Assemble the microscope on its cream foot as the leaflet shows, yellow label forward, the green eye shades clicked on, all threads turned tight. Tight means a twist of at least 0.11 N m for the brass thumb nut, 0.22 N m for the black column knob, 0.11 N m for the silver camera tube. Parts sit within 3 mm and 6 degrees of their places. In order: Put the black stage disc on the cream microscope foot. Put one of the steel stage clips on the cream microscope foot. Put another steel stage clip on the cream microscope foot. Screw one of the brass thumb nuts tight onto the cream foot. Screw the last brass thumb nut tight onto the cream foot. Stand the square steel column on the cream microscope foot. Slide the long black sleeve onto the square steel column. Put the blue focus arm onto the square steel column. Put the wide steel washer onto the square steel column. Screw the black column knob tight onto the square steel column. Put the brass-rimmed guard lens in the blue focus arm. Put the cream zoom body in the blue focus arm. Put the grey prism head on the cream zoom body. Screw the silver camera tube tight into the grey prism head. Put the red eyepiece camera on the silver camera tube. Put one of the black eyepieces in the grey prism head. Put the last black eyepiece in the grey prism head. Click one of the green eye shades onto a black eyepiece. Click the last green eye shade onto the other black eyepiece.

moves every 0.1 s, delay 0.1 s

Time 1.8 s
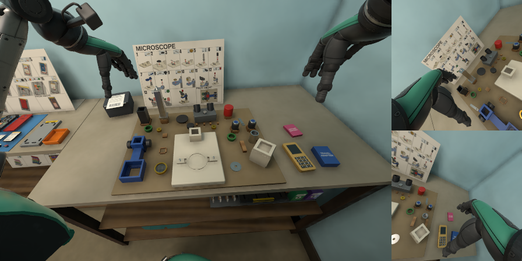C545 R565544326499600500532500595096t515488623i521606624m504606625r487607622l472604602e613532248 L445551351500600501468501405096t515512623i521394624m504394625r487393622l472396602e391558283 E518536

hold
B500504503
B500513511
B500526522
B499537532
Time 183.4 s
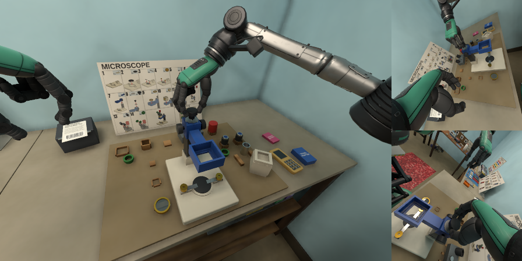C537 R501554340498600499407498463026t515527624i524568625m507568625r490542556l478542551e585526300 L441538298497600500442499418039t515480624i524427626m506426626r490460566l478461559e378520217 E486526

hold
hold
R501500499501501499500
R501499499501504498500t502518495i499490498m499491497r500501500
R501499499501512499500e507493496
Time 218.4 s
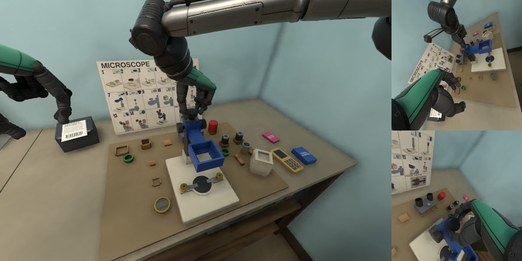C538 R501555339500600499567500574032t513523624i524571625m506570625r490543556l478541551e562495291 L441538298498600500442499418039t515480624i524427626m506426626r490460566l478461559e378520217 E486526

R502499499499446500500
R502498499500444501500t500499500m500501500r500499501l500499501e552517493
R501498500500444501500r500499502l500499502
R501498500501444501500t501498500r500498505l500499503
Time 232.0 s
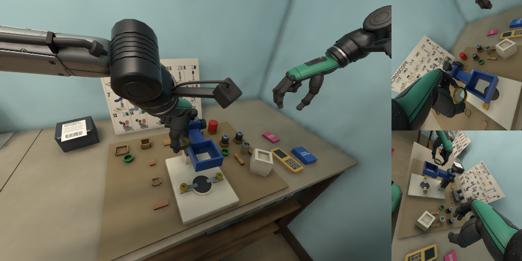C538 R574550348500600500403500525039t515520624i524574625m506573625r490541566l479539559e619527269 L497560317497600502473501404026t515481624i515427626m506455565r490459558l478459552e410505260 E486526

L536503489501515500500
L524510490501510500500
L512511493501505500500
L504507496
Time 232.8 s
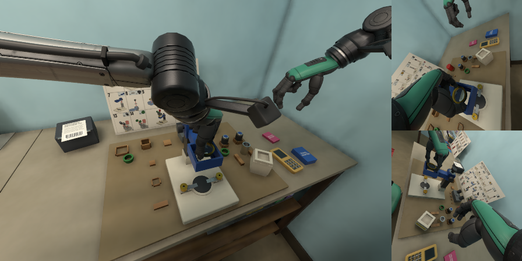C538 R574550348500600500403500525039t515520624i524574625m506573625r490541566l479539559e619527269 L510563313497600504455502411026t515481624i515427626m506455565r490459558l478459552e418507266 E486526

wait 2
L500501500
L499503501498501500500
L499504501
L499504501
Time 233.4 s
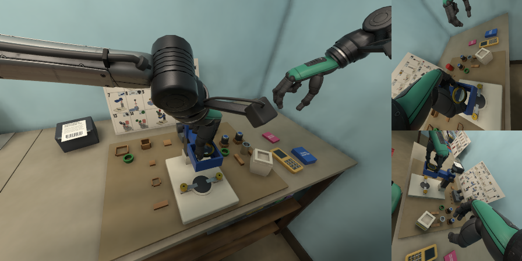C538 R574550348500600500403500525039t515520624i524574625m506573625r490541566l479539559e619527269 L510564314497600502454500411026t515481624i515427626m506455565r490459558l478459552e417508266 E486526

L500503500
hold
L500500498
hold
hold
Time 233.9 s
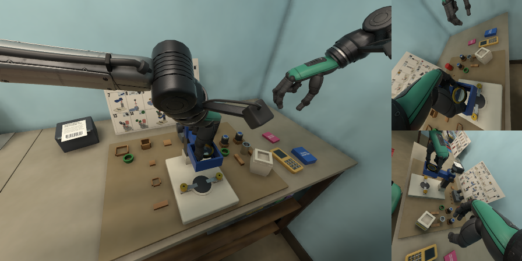C538 R574550348500600500403500525039t515520624i524574625m506573625r490541566l479539559e619527269 L510565314498600502454500411026t515481624i515427626m506455565r490459558l478459552e417509267 E486526

R499496497500496500500t500495500i500505500m500505500 Lt500496499i501504499
R497493495500491500500t500490500i500511500m500511500 Lt500499500i500501500
R493501492500483500500t500485500i500515500m500515500 L500499499t500501500i500499500
R491512489500477500500t500488500i500512500m500512500 L500498499t500502500i500499500
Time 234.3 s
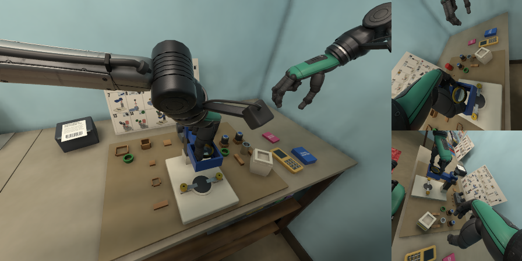C538 R573549347500600500401500516054t515513625i524582625m506581626r490541566l479539559e618526270 L510565314497600502454500411027t515482624i515425626m506455565r490459558l478459552e417509266 E486526

R490521487500471500500 L499492499t500503500i500498500e500495497
R490526487500468500500e490498514 L497485498t500503500i500498500
R491529487499467500500 L488477495500501500500t500504500i500495500m500501503r500500502l500500502
R491527488500467500500 L475472492500502500500m500501505l501502503
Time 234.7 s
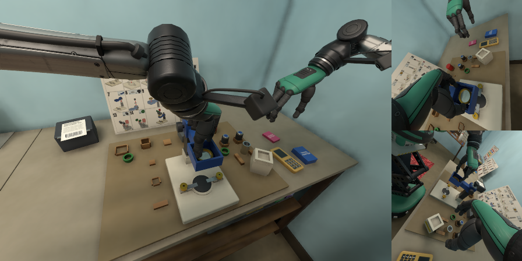C538 R569558342500600500404500473072t515503624i524591625m506591626r490541566l479539559e615526274 L509561313497600502454500411031t515485624i515423626m506455565r490459558l478459552e417506265 E486526

R491529488500467500500 L460472488499503500500m500500506r500501506l500501505
R491529489500467500500 L449474486499503500500m500500506
R492529490500467500500 L442478485499504500500r500501504l500500503e456509463
R492529491500467500500e484501517 L440481484499504500500r500500502e457512458
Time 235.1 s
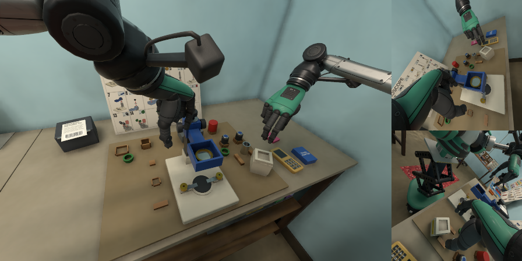C538 R566569339500600500424500436073t515503624i524591625m506591626r490541566l479539559e611527280 L494551310498600501451500413034t515487624i515420626m506456572r490460563l478461557e403507256 E486526

R494527492500470500500e485500516 L439483484500503500500m500500501r500500502l501500501e461517457
R496524494500474500500 L439486484500503501500l501500501e465521457
R498519496500481500500 L438490485499503501500e471521457
R499514497500488500500 L439493485499503501500e476522457
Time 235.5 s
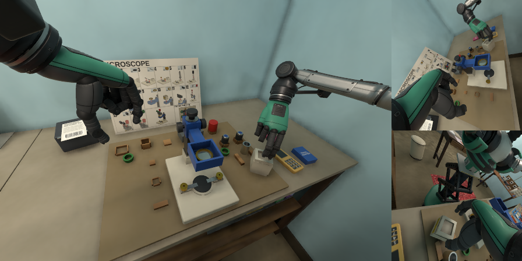C538 R563581336499600500458500409073t515503624i524591625m506591626r490541566l479539559e606528286 L469543304498600502447500415034t515487624i515420626m506456574r490460566l479461559e386513237 E486526

R500508498 L444500486499503500500e482522461
L452506488499503500500
L468510492
L484513495499501501500
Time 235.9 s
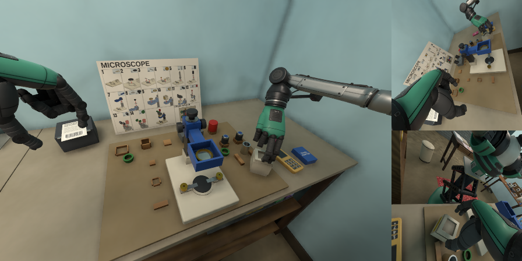C538 R563585335499600500468500405073t515503624i524591625m506591626r490541566l479539559e605529287 L444543299499600501443500418035t515487624i515420626m506456574r490460566l479461559e378523220 E486526

L494508498
L499503499500500501500
hold
hold
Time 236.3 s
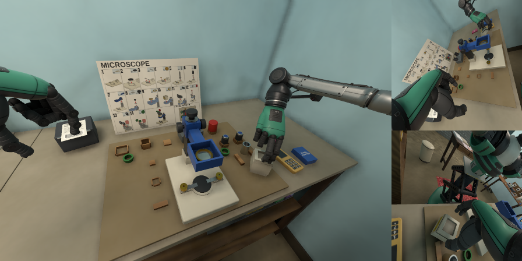C538 R563585335499600500468500405073t515503624i524591625m506591626r490541566l479539559e604529287 L442546298498600500442499418035t515487624i515420626m506456574r490460566l479461559e377525216 E486526

hold
R500505499
R500512499
R501518500
R501521500501500499500t500502500i500497500m500497500
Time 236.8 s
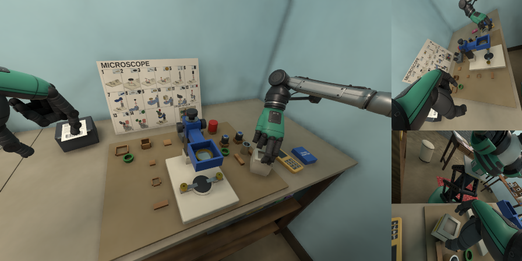C538 R563587335499600500468500405073t515503624i524591625m506591626r490541566l479539559e604529287 L442546298498600500442499418035t515487624i515420626m506456574r490460566l479461559e377525217 E486526

R501519499t500505500i500494500m500495500
R500514499m500495500
R500507499t500504500i500494500m500495500
R500502499t500504500i500495500m500495500
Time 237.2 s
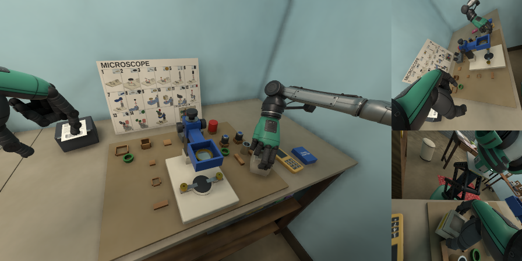C538 R563595336500600500468501405064t515507624i524586625m506586626r490541566l479539559e604532288 L442546298498600500442499418035t515487624i515420626m506456574r490460566l479461559e377525217 E486526

Rt500504500i500499500m500495500
Rt500504500m500500499
Rt500504500i500497500m500497499
Rt501516498i499490499m500491498r500500498l500500498
Rt502527495i499484498m500485497r500500497l501500497
R500498499t502531494i499483498m500484496r500500497
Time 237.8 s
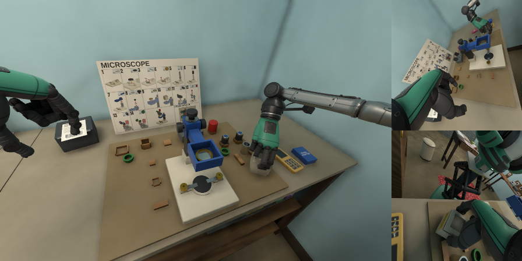C538 R563596336500600501468501405055t515512624i524582625m506582625r490541565l478539558e604532288 L442546298498600500442499418035t515487624i515420626m506456574r490460566l479461559e377525217 E486526

R500492499t502532493i499482498m500482496r500500497l501501497
R499484499500501500500r500500497
R492473496500505500500m499483496r500500497l500500498
R485462492500510500500t503533493r500500497l500500498e502488497
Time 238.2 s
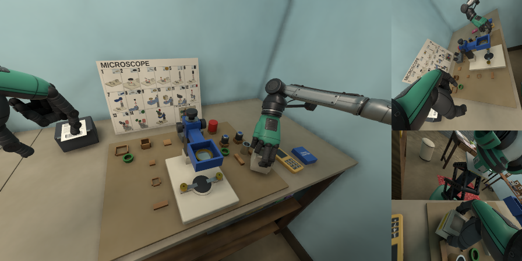C538 R562592335500600500467501406054t515512624i524581625m507581625r490541561l479540555e604531288 L442546298498600500442499418035t515487624i515420626m506456574r490460566l479461559e377525216 E486526

R476455488500515500500e504486494
R469453485500518500500r500501497l500501498e504487494
R464455483500519500500e502489494
R461456483500520501500e501489496
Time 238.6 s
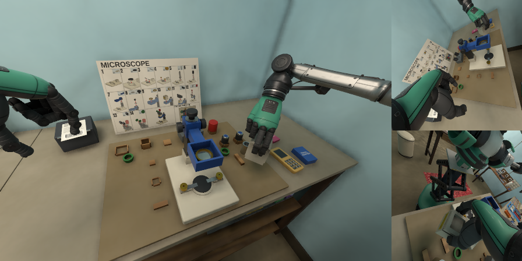C538 R552574331501600500447501415054t515512625i524581625m506581625r490541557l478540552e606526285 L442546298498600500442499418035t515487624i515420626m506456574r490460566l479461559e377525216 E486526

R459458482500520501500r500501499l500501499e499487497
R459459481500520501500e498487498
R460464482500518501500e496486499
R462468483500517501500e495487500
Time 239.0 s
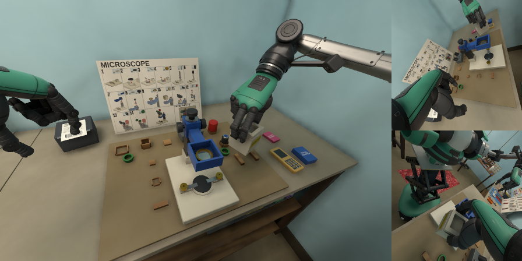C538 R537559324501600500427501431054t515512625i524581625m506581625r490542556l478541551e607521283 L442546298498600500442499418035t515487624i515420626m506456574r490460566l479461559e377525216 E486526

R459471482501518501500e493486501
R456476481501518500500e491485502
R458489482500517501500e493489502
R465504484500515501500e495494502
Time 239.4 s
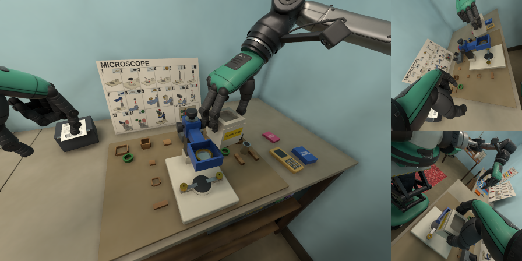C538 R517547316501600501411502455054t515512625i524581625m506581625r490542556l478542551e604515283 L442546298498600500442499418035t515487624i515420626m506456574r490460566l479461559e377525216 E486526

R479513490501510501500e498498501
R492514496501505501500
R499508499
R500502499
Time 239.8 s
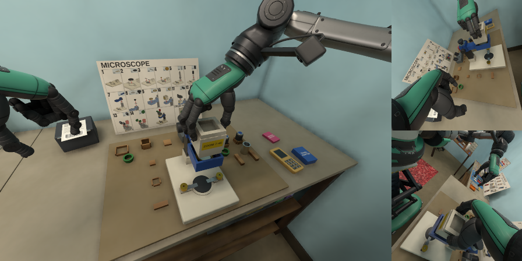C538 R510551313501600501406501466054t515512625i524581625m506581625r490542556l478542551e603514283 L442546298498600500442499418035t515487624i515420626m506456574r490460566l479461559e377525217 E486526

R500499499500500500500
hold
hold
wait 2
R500500498
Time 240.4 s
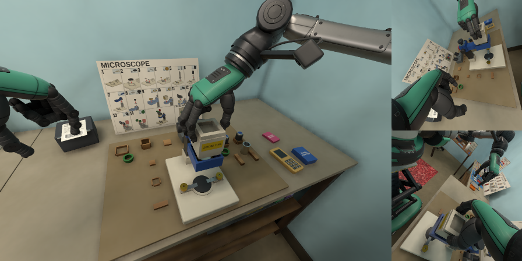C538 R510552313501600500406501467054t515512625i524581625m506581625r490542556l478542551e603514283 L442546298498600500442499418035t515487624i515420626m506456574r490460566l479461559e377525216 E486526

R499502498499501500500
R499504498
R499504499
R500504499
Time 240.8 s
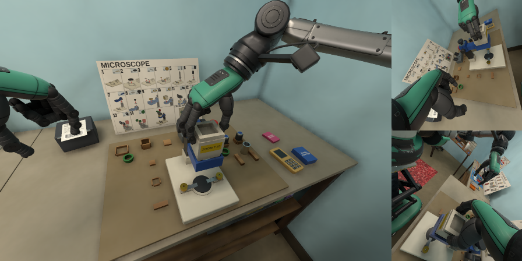C538 R509554313501600499405500467054t515512625i524581625m506581625r490542556l478542551e603515284 L442546298498600500442499418035t515487624i515420626m506456574r490460566l479461559e377525216 E486526

R501504499
R501504499
R500504499
R500503498
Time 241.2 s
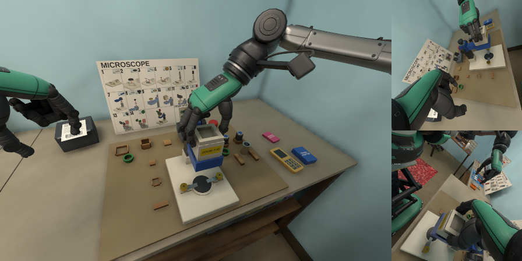C538 R509556313501600499405500467054t515512625i524581625m506581625r490542556l478542551e604516284 L442546298498600500442499418035t515487624i515420626m506456574r490460566l479461559e377525216 E486526

hold
R500500499
hold
hold
R500499499
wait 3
R500500499t502522497i499489499m500490499r500501500
Rt500505500i500497500m500497500r500501500
Rt500499500i500501500m500501500r500499500
Rt500499500i500501500m500501500r500499500
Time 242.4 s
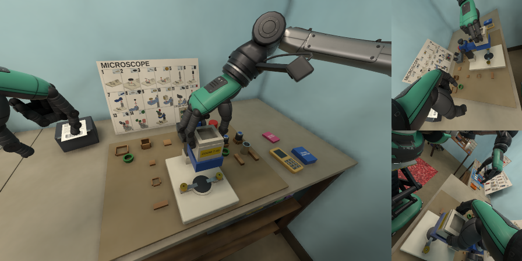C538 R509557313501600499405500467056t515510625i524581625m507581626r490543556l478542551e604516284 L442546298498600500442499418035t515487624i515420626m506456574r490460566l479461559e377525217 E486526

Rt500499500i500502500m500502500
Rt500499500i500503500m500503500
R500500499t500494500i500506500m500506500r500499502l500499501
Rr500498503l501497503
Rt500497500i499503500r500499506l501498505
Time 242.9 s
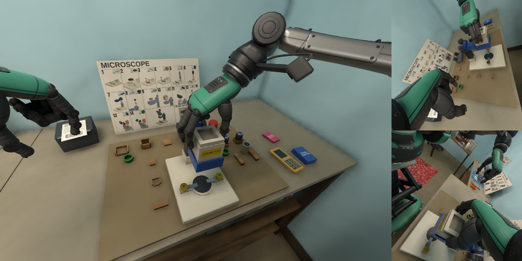C538 R509557313501600499405500467067t516505625i525587626m507587626r491541558l478541552e604516284 L442546298498600500442499418035t515487624i515420626m506456574r490460566l479461559e377525217 E486526

Rt500501500r500500504
Rr500500503
Rr500500502l500500502
hold
R500499499r500500502l500500502
R501496499r500500502l500500502
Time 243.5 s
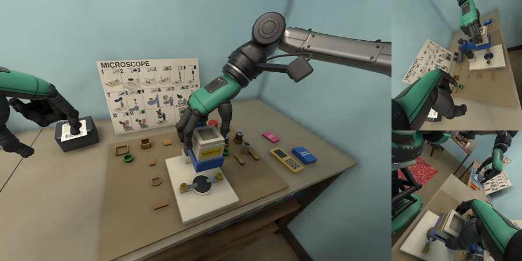C538 R509557313501600499405500467069t516505625i524588626m507588626r491540564l479539557e604516284 L442546298498600500442499418035t515487624i515420626m506456574r490460566l479461559e377525217 E486526

R501490499
R500484500
R499478503
R499477506
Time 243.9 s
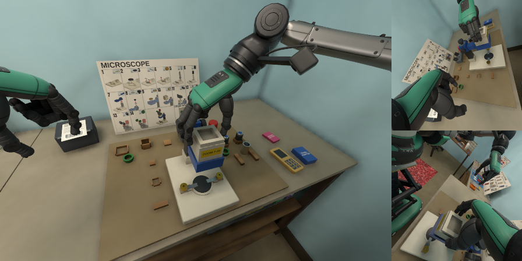C538 R509553313501600499405500467069t516505625i524588626m507588626r491540565l478539559e603515284 L442546298498600500442499418035t515487624i515420626m506456574r490460566l479461559e377525217 E486526

R499484510
R499493510
R499499506
hold
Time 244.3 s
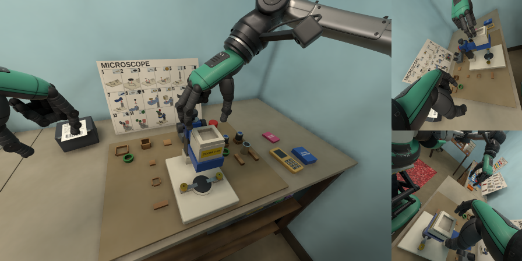C538 R509547317501600499405500467069t516505625i524588626m507588626r491540566l478539559e600513286 L442546298498600500442499418035t515487624i515420626m506456574r490460566l479461559e377525217 E486526

hold
hold
Rt499498499i500504499m500501499
Rt499486499i500516496m499510498r499500507l501499503
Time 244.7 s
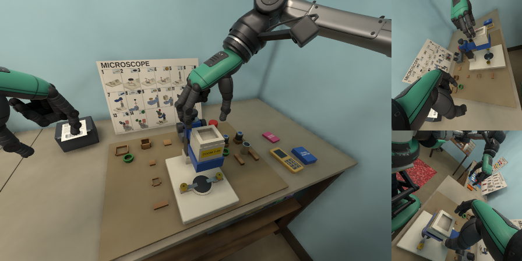C538 R509547318501600499405500467069t516505625i524588626m507588626r491540566l478539559e600513286 L442546298498600500442499418035t515487624i515420626m506456574r490460566l479461559e377525217 E486526

Rt499473493i499528490m499523493r497514534l501500519
Rt500467485i497529487m498532488r495551548l496527543
Rt502474483i498524486m498528487r496579531l489568534
Rt499487490i499514491m499517491r498572503l489582501
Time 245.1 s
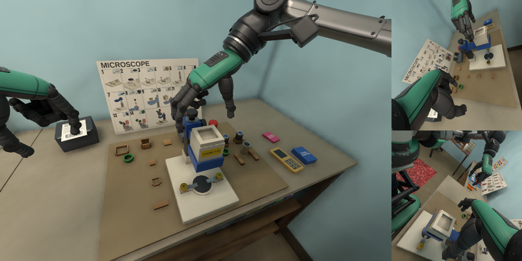C538 R509547318501600499405500467096t515484621i523611619m506606621r489546591l480537574e600513286 L442546298498600500442499418035t515487624i515420626m506456574r490460566l479461559e377525217 E486526

Rt500495495m499509494r502540489l493552484
Rt500498498r502516492l500521483
Rt501500500i500498501m500499501r502501500l503503497
R498496501501500500500t500506506i500492506m500492507r501492507l504492507e496495501
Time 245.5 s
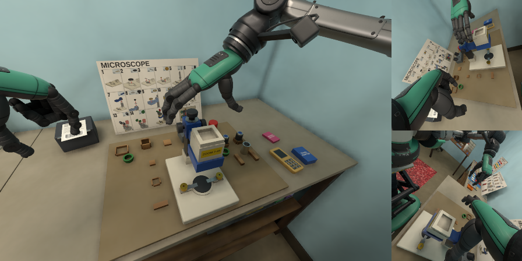C538 R509547318501600499405500467096t515464607i521630607m504630608r487629606l468621588e600513286 L442546298498600500442499418035t515487624i515420626m506456574r490460566l479461559e377525217 E486526

R493492505502500500500t500512509i500488510m500488510r500488510l503490510e491492503
R485496515503499501500t500512508i500489509m500488509r500488509l501492508e483494510
R477506526505498501500t500509506i500492506m500495504r500495504e475497516
R474517536506498502500t500505503i500494504m500495503r500496502e471500519
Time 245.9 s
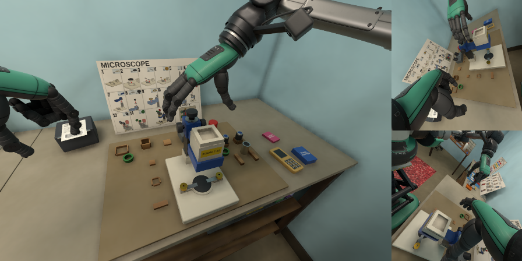C538 R505545321500600502406501467096t515474615i521619617m504618618r488618615l472613596e596511288 L442546298497600500442499418035t515487624i515420626m506456574r490460566l479461559e377525217 E486526

R476528542507498502500t500504502e471509521
R482534546507497502500t499500500i500495502m500497501e471514521
R488537547507497502500t500494496i500499500e473518519
R495539547506497502500t500498499e475519517
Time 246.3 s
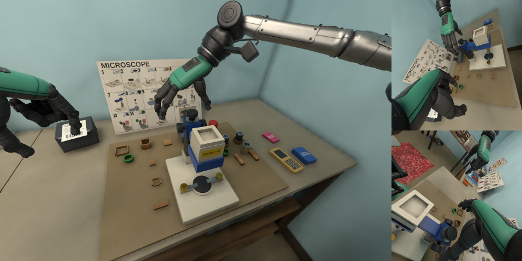C538 R495555339497599510407501464096t515481619i521612621m504614621r488614617l471611597e585514296 L442547298498600500442499418035t515487624i515420626m506456574r490460566l479461559e377525217 E486526

R501541546506497502500t500508503i500497501m500499501
R507542545505497501500t500521506i499490503m500495501 L500499499
R512543543504497500500t500498498i500502499m500501500
R514541538504497500500t500494498m500502500
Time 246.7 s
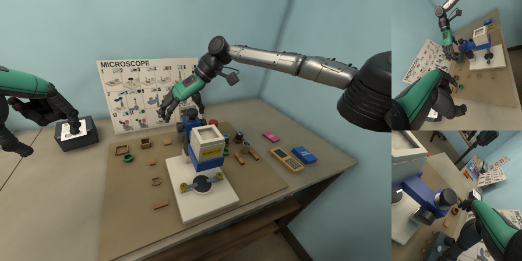C538 R495572359495599516408502460096t515487621i521607622m504611622r488614617l471611597e575522302 L442546298497600501442499418035t515487624i515420626m506456574r490460566l479461559e377525216 E486526

R514538531e476522507
R511530521502499500500t502498500
R506521512502499500500t500499500
R503512504
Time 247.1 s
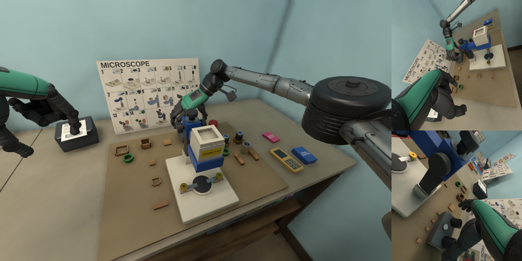C538 R500588373494598519410502457096t515481619i521613620m504613622r488614617l471611597e565532305 L442546298498600500442499418035t515487624i515420626m506456574r490460566l479461559e377525216 E486526

Rt499500500
hold
hold
hold
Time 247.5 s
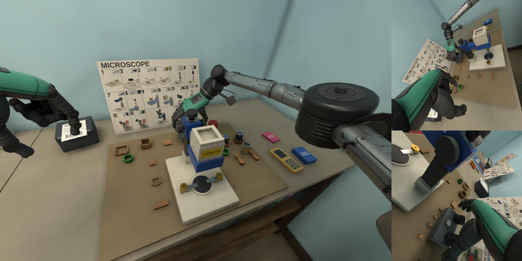C538 R500591374494598520410503457096t515480619i521613620m504613622r488614617l471611597e564534306 L442546298498600500442499418035t515487624i515420626m506456574r490460566l479461559e377525216 E486526

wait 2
R500505499
R500511498
R500518498
R500521498t500504502i500499501m500497502r500498501l500497502
